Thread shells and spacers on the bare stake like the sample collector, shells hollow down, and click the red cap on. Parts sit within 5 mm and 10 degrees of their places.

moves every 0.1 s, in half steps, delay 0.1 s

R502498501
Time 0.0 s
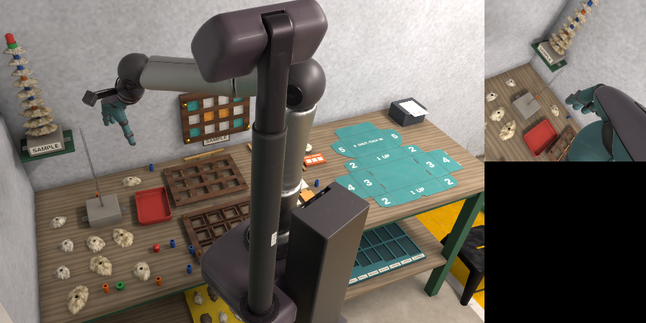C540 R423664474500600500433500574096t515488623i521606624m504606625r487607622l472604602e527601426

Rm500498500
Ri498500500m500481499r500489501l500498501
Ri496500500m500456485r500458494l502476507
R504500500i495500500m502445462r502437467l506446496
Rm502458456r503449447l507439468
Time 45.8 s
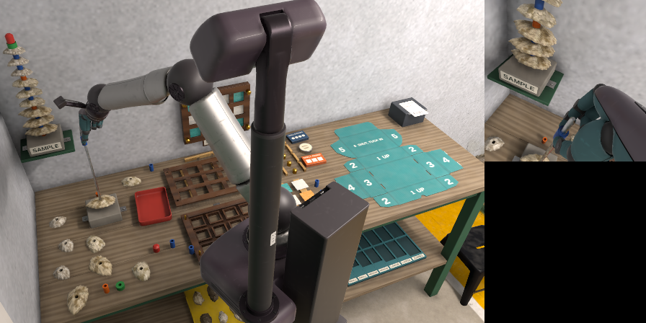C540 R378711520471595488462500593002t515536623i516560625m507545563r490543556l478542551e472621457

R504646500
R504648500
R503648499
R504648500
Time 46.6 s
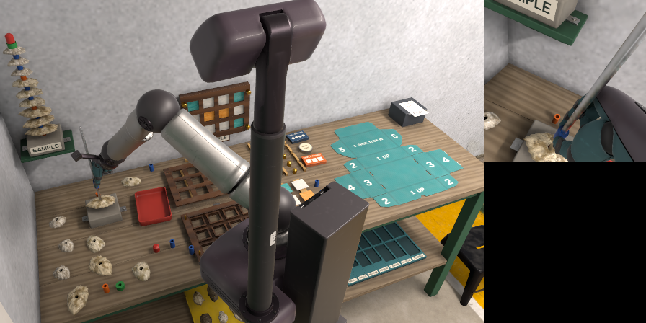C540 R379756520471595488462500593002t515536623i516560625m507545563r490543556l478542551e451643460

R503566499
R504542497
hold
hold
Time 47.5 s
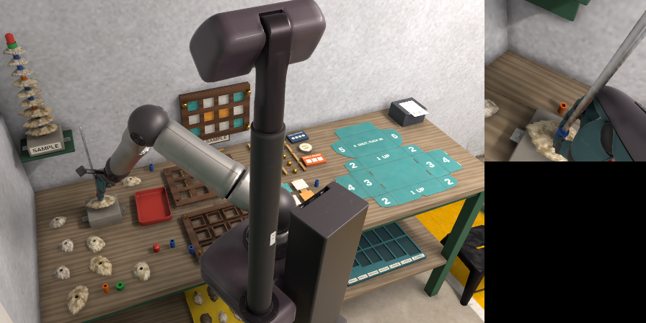C540 R379765520471595488462500593002t515536623i516561625m507545563r490543556l478542551e447650460

Rt501481504i499521503m500501503r500499502l500500501
Rt499465502i498536500m500497506r500498506l501499504
Rt499459499i499532499m500499505l501497504
Rt499471497i501522497m500499508l500499504
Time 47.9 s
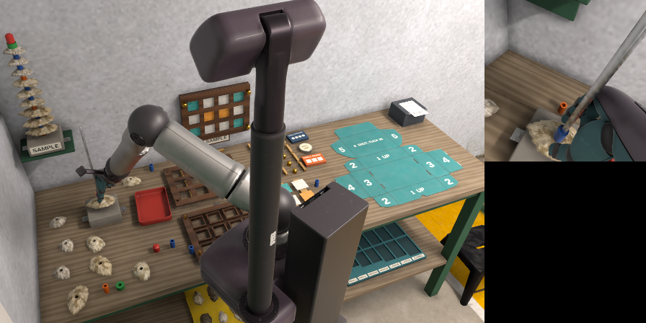C540 R379765519471595488462500593039t516512627i514588627m507543567r490542560l479541554e447650460

Rt500484497i502512497r500500502
Rt500492498r500500502l500500502
Ri500503499r500500502
Rr500500502l500500502
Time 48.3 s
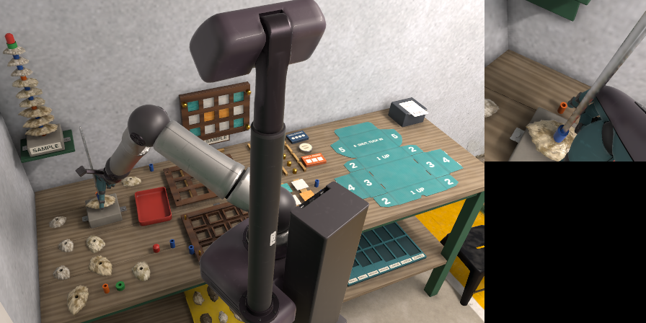C540 R379765520471595488462500593070t515489623i516603625m507543574r490541563l478540557e447650460

Rr500500502l500500502
R514494503
R534486508r500499501
R561480503500496500500r500499501
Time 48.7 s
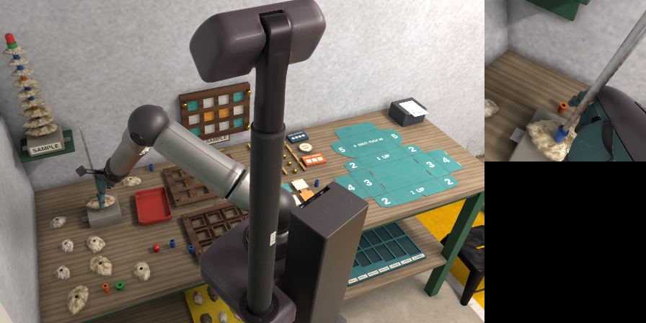C540 R379765520471595488462500593072t515488623i515605624m507543574r490541565l478540559e448649460

R588474490501488498500t500501500i500499500
R592482459501476498500t500512502i500489502e547440517
R582492425501462498500t500513501
R558506393502452496500t500514499i500485496
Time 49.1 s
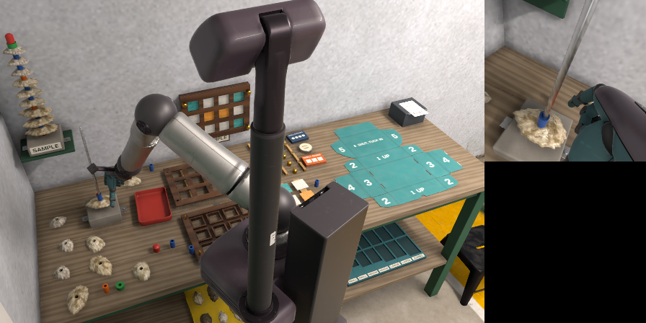C540 R391762518473595487456500590062t515494624i515599625m507543574r490540566l478540559e454640463

R536516375502446496500t500511493i500489492
R515522367502446496500t500508494i500493494
R502526365502444496500t500506499i500497503m500500499r500500499l501500500
R492526364502444496500t500501498i500500499m500500501r500500501
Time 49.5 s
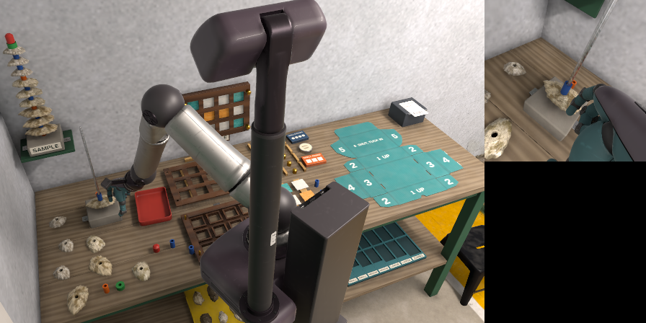C540 R396765499479596482434500575041t515508619i515585619m507543574r490540566l478540559e456637461

R485526365504444497500t500501498i500498499r500500501e482508473
R480526365504446497500t500505497i501494497m500500499r500500499l500500499e477514471
R477526363504446497500t500510498i501490498m500500497r500500497l500500497e474516467
R471526365503446499500t501510499i501490499e475518474
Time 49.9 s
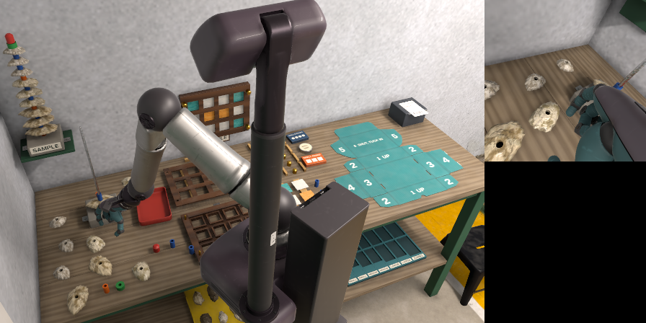C540 R394769478487597478415500552035t515512618i516581619m507543574r490540566l479540559e453639457

R469524369503446499500m500500497r500500497e476522477
R465524369503444499500t500492501i499508500m500500502r500500502l500499503
R463522368504444500500t499495501i499505500m500500501r500500501l500500502
R460522370504446500500t499500500i500499499m500500498r500501498l500501499
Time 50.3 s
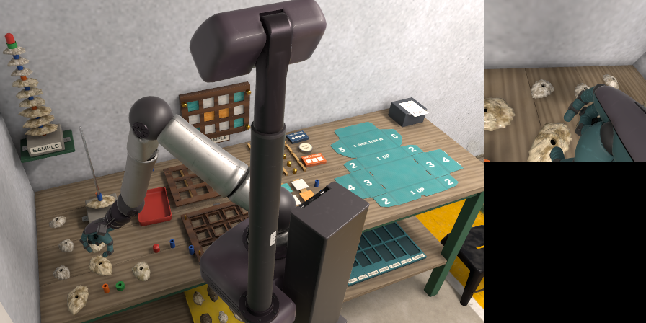C540 R389773458494597477403500526030t516516618i516578618m507543572r490540564l479539558e449642453

R458522374504448500500t500506499i501494498r500500497l501501497
R460526388503456499500m500500497r500500497
R464528411502470501500i500499500m500500497r500500497l501501498
R474530436t500500499i500501500m500500497l500500498
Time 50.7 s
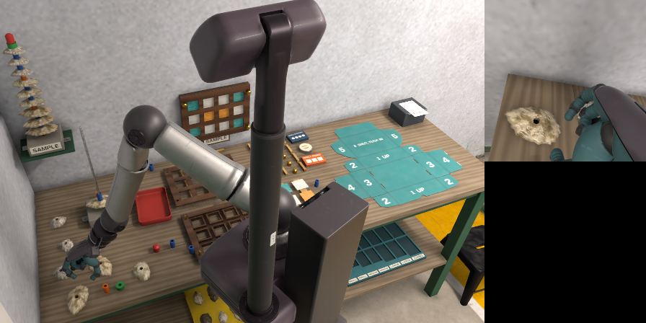C540 R383777439501598479400500499024t516520617i516574617m507543569r490540561l479540556e446647452

R484530461t500490501i499509500m500500506r500500505l500499504
R494524477t500494500i500504498m500500505r500500505l500499504
R497516492t500493497i499508499m500500506l500499504
R502506496t500496498r500500502l500500502
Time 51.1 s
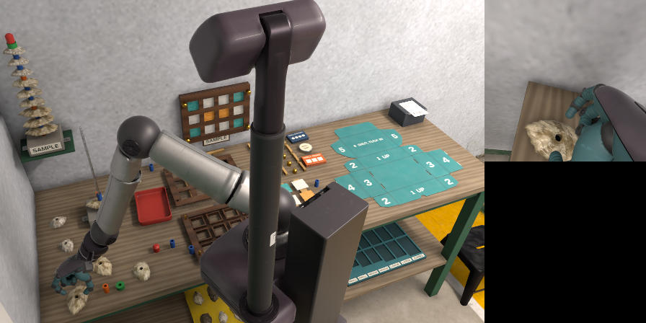C540 R380781432501598479400500495033t516513617i516579616m507543572r490540565l479539558e443651449

hold
Rt499498500
hold
hold
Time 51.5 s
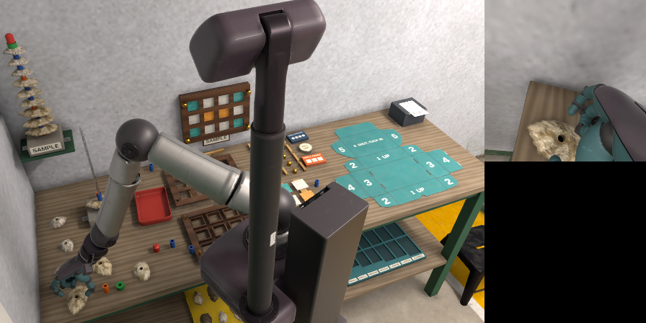C540 R380782432501598479400500495039t515510615i515584616m507543574r491540566l479539560e442652449

R501510503501500498500
R500526504500500496500e491526509
R499536506501500494500e487534512
R500534504t500501499i500499498e487532507
R500524500t500503500i500497500e490524502
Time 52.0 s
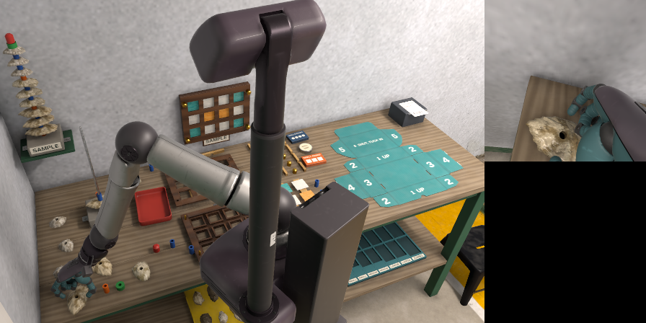C540 R379786433504598479400502495039t515510615i515584615m507543574r491540566l479539560e441655450

R503518499t500506499i500494499m500500498r500500498l500500498e492518498
R502512496t500502498i500499500m499500500r499500500l500499500e494514495
R504512497t501504500i501496499m500500499r500500499l500500499e494514495
R504510497t501502500m500500497r500501498l500501498e496510496
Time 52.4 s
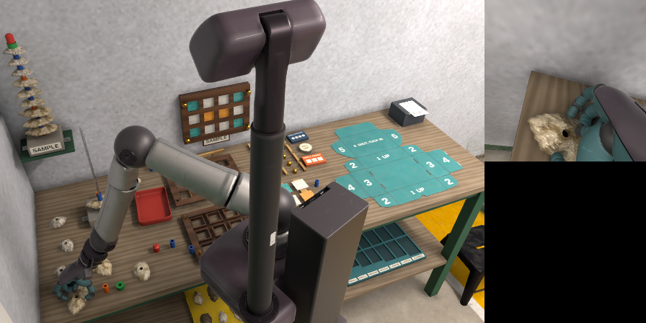C540 R379789433504598479400502495033t515514613i515579614m506543573r490540565l479539559e440658449

R504510497i500498499r500500497l501501498e496512500
Rt500503500r500500497l501500498e496510498
Rt500504499i500498499m500500499r500500498
Rt500505499i500496499m500500498l500500498
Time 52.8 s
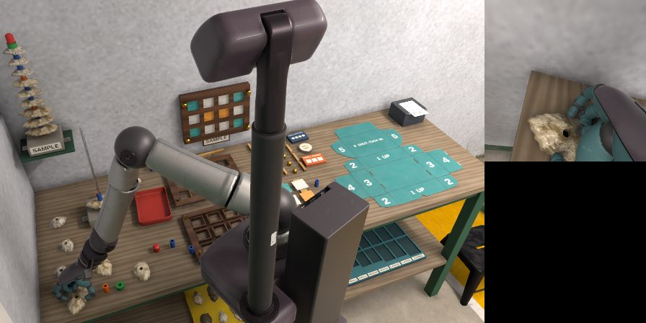C540 R379789433504598480400503495033t515513613i515579613m506543570r490540562l479539556e440658450

R504508500t501506499i501495499r500501498
hold
Rt501508499i501494499m500501498l500501499
Rt501509498i501493498r499501498l500501498
hold
Rt501511498i501491497m500500498
R504492500499500502500
R506472501498504504500t501513498i501489497m500500498r500501498l500500499
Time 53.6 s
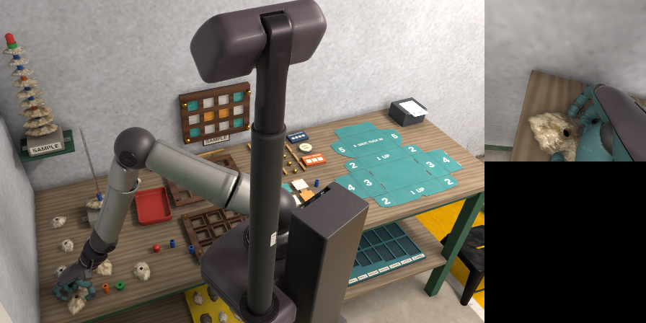C540 R379789433504598480400503495034t515513611i516579612m506544566r490542559l478541553e440658449

R504438504499510506500
R504402513499518506500t500514497i501488497m500501498l500501498
R502376523498526504500
R504364533497532501500e559392489
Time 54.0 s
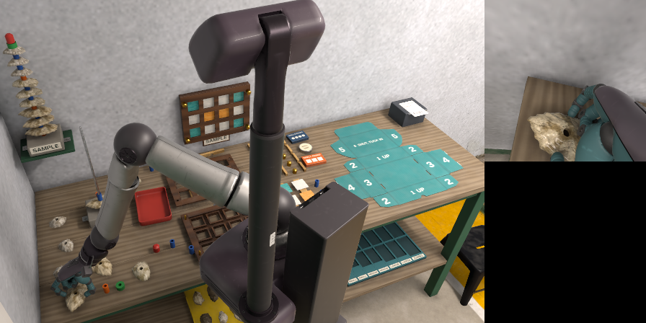C540 R379781434500598479400500500034t516513611i515579612m506545564r490543557l478541552e444648447

R504360542497534501500e570394499
R504360551498534499500e574400508
R502364559498534499500e581410522
R503366566498534499500e584418533
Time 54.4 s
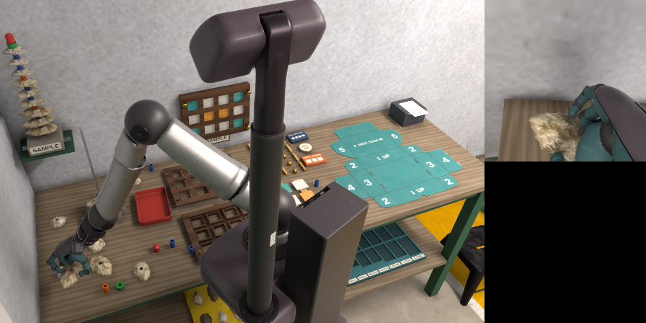C540 R379760440496597478402500518034t515513611i515579612m506545563r490543557l478542551e455632447

R505370572497534501500
R504372578499536502500
R504374582499536502500
R502378586497536501500e581454543
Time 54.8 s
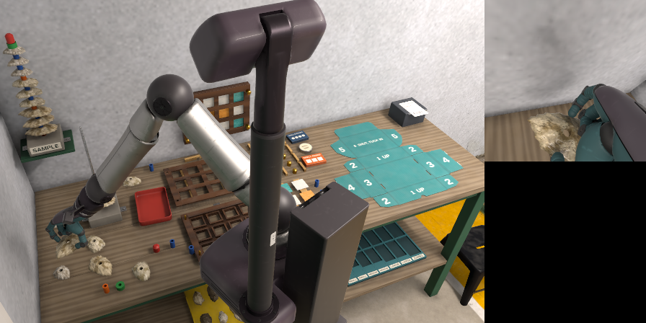C540 R379740451491597478407500536034t515513611i515579612m506545563r490543557l478542551e468621453

R502380590497534501500
R502384595497534501500
R503386597497534501500
R504390600497534501500
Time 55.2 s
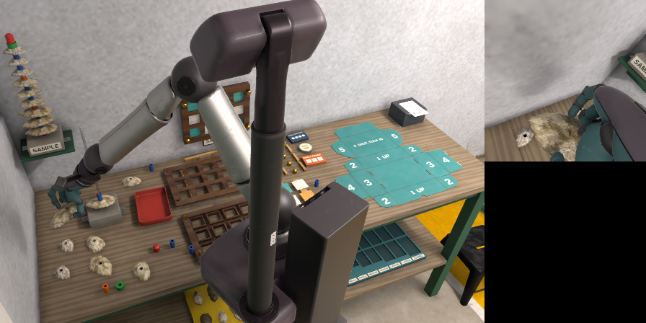C540 R378722465487597479415500553034t515513611i515579612m506545563r490543557l478542551e480616458

R504394605499534502500
R504398609500534500500
R503402611499534502500
R503406615499536502500
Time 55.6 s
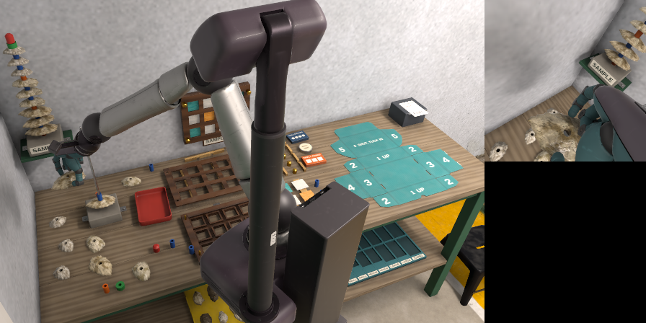C540 R378706481483597481426500567034t515513611i515579612m506545563r490543557l478542551e486613460

R503412620499536502500
R505418625499536502500
R504434627499534502500
R505452630499534502500
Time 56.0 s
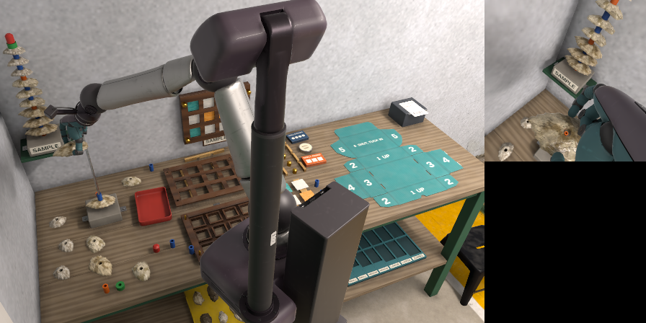C540 R378693500479596484440500580034t515513611i515579612m506545563r490543557l478542551e487613462

R505478616499530502500
R503508593499526502500
R503528562499518502500
R503536535502512501500
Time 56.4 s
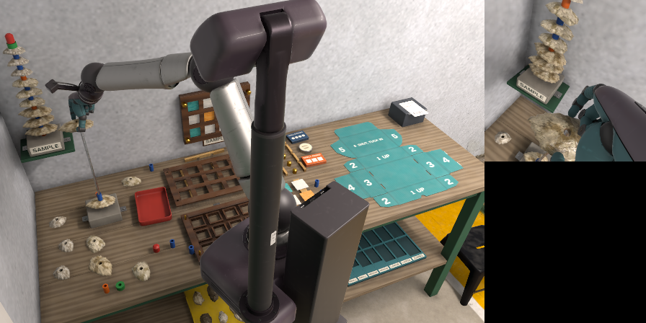C540 R378690517476596487453501588034t515513611i515579612m506545563r490543557l478542551e484617466

R503530517e488514510
R504518506502504501500
hold
hold
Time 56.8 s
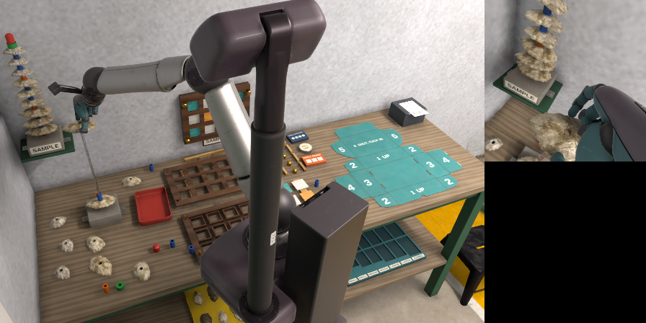C540 R378694521475596488457500590034t515513611i515579612m506545563r490543557l478542551e482619467

hold
hold
R502498496
hold
R502500496
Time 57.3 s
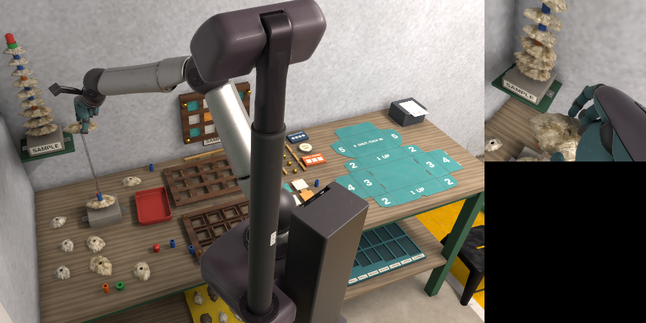C540 R378695520475596488457500590034t515513611i515579612m506545563r490543557l478542551e482619467

R501502498
R503506499
R503508499
R504510500
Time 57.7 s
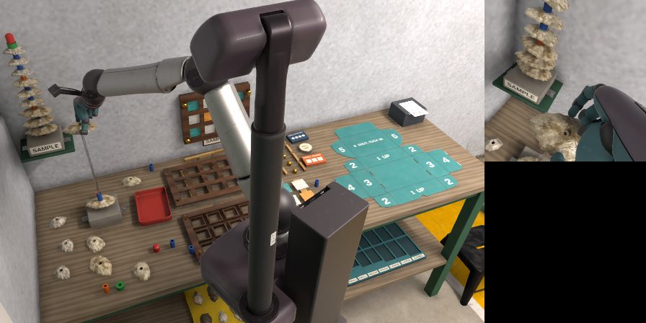C540 R378696520475596488457500590034t515513611i515579612m506545563r490543557l478542551e482619467

R503510499
R504508500
hold
hold
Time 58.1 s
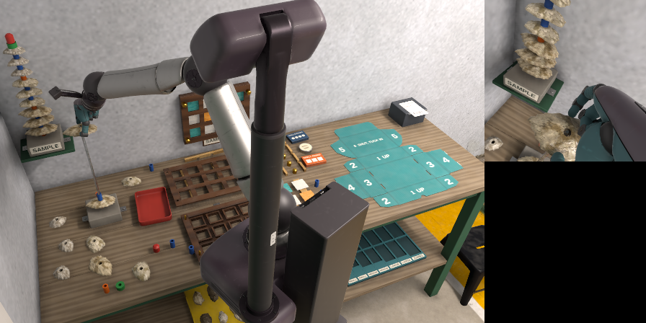C540 R378697520475596488457500590034t515513611i515579612m506545563r490543557l478542551e481619467

hold
R504504500
R503538499
R503576499
R503610499t499513497i502488497m500500499r500501499
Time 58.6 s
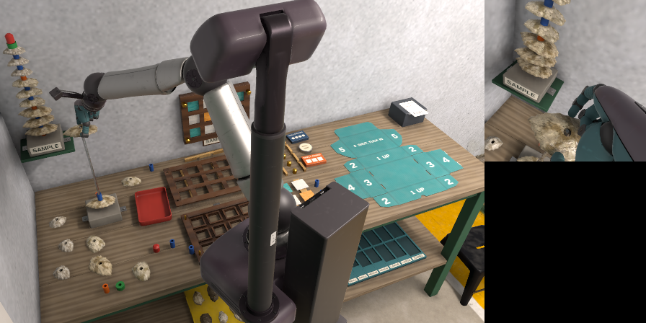C540 R378700520475596488457500590034t515513611i515579612m506545563r490543557l478542551e480620467

R503626499
R504630500
R503632499
R504632500
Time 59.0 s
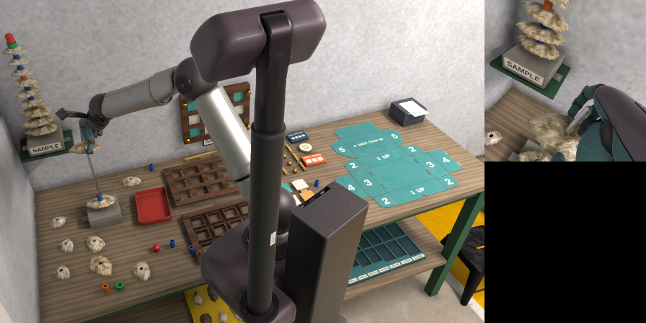C540 R378719520475596488457500590034t514514611i516579612m506545562r490544556l478542551e472626468

R503632499
R504632500
R503630499
R504630500
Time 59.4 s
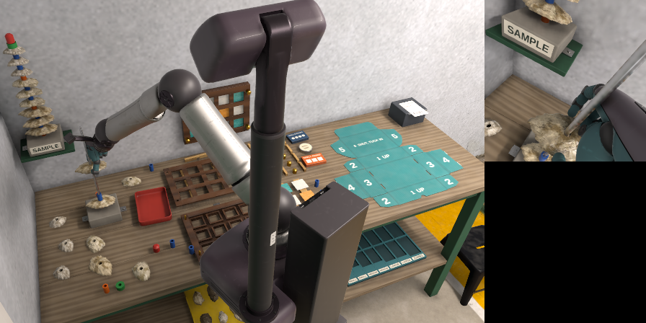C540 R378739520475596488457500590034t514514611i516580612m506545562r490544556l478542551e462635467

R503628499
R504612500
R503592499
R503562499
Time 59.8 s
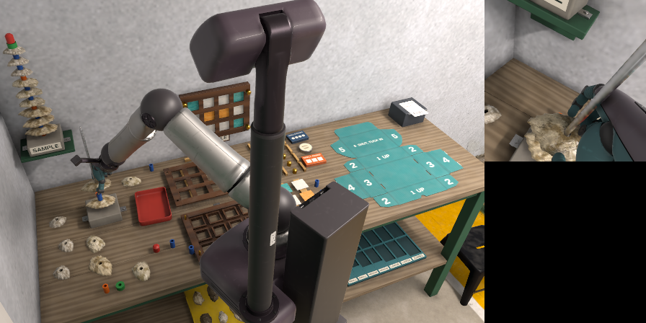C540 R378759520475596488457500590034t514514611i516579612m506545562r490544556l478542551e451646464

R503540499t502513497
R503520499
hold
R503502499
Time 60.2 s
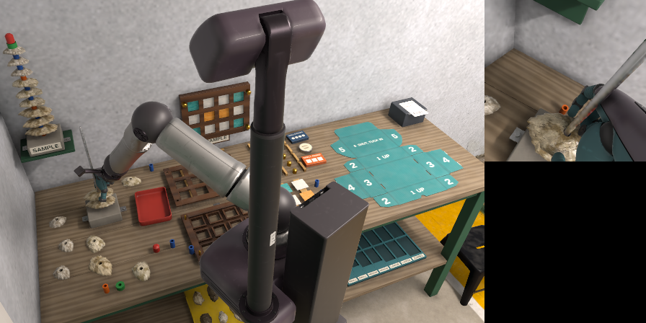C540 R378765520475596488457500590034t515513611i516579612m506545562r490544556l478542551e448650463

hold
hold
hold
Rt501513498i501489499
Rt502507505i499499507m500499502r500499500
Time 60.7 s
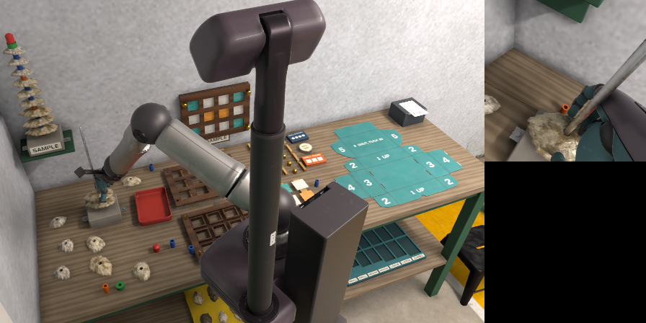C540 R378766520475596488457500590034t515514611i516580612m506545562r490544556l478542551e448650463

Rt498495512i499512513m500499505r500499502l501499501
Rt500479512i499527508m500499508r500498506l501498504
Rt495475506i500522504m500499509r500498508l501498506
Rt500480500i501512500m500500507r500499504l500499504
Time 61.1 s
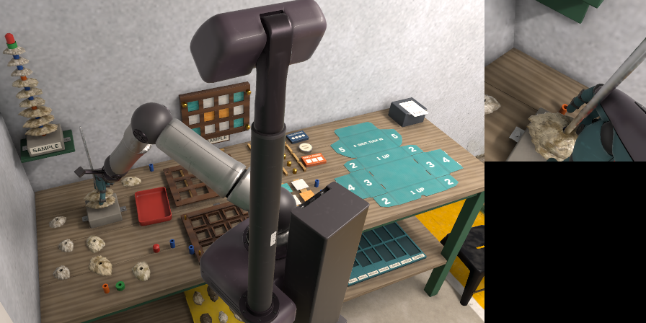C540 R378766520475596488457500590061t514498624i514603623m507544570r490541561l479540555e448650463

Rt501490499r500500502
Ri501500500r500500502l500500502
hold
R512492504
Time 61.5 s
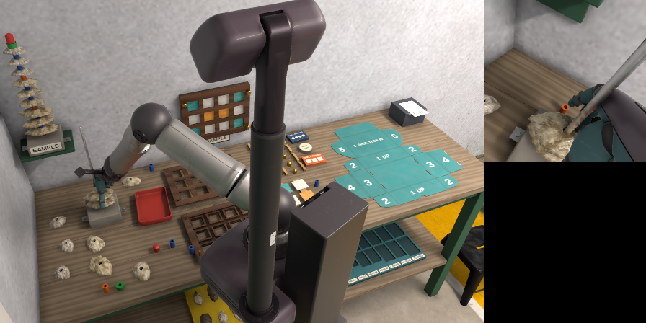C540 R378766520475596488457500590071t515488623i515605624m506544574r490541565l478539558e448650463

R529482510r500499501l500500501
R550462520500504500500r500499501
R570436530499512502500l501500501
R580426551499522502500t500516501i500482502
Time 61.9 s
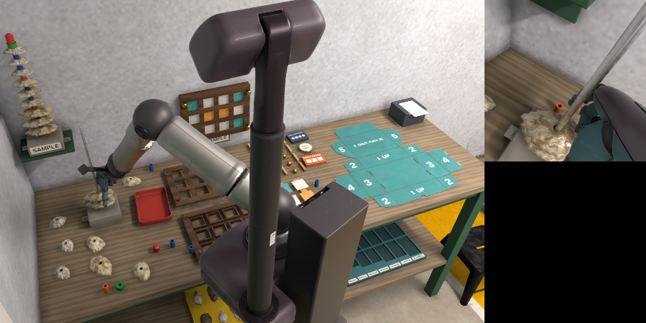C540 R383761522475596489459500591072t515488623i515605623m506544574r490540566l478539559e451646464

R582436579499528502500
R577464605499532502500t500514501i500484501
R569492626499534502500t500512500i500488500
R563514634499536502500t500513500i500488500
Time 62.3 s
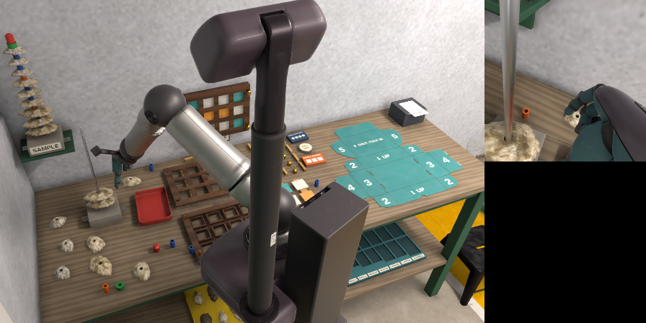C540 R394754536472596493473500596044t515506625i515585625m506544574r490540566l479539559e458640469

R558530634499536502500t500513500i500488500e517550578
R555542632499536502500t500511500i500488500e513564578
R553550631501534503500t500509500i500495500
R552558629501534503500t500500499
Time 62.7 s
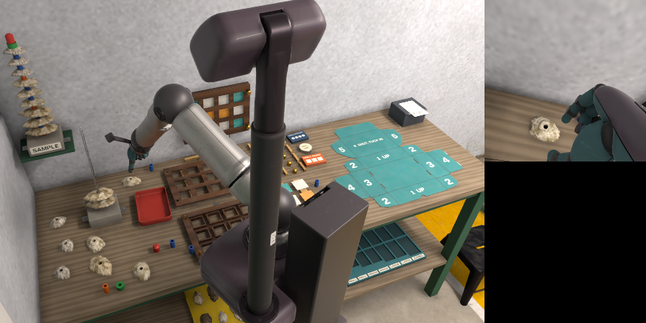C540 R403760557471596497492500600022t515521625i515571626m507544574r490540566l479539559e460649480

R548564622501534503500t500504499i500493499m500500499r500500499
R542564608501532503500t500503500i500498500m499500500r500501500
R534560588501526503500t500506500i500494499
R526552564502520501500t500502500i500502500m500500501r500500501
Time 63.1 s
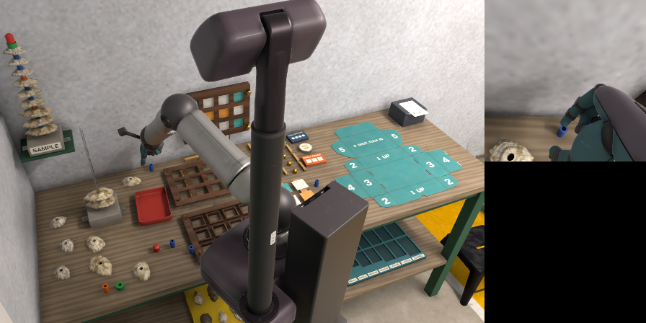C540 R409770575469595502509500600016t515524624i516567625m506544574r490540566l479540559e461662490

R520544541
R511532523
R506520510
hold
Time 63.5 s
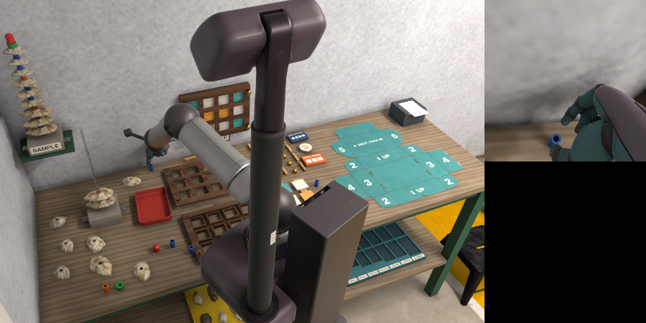C540 R411776581470595504514500599017t515525624i516569625m506544574r490540566l479540559e461670493

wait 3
R503498499
hold
hold
R501496498
hold
hold
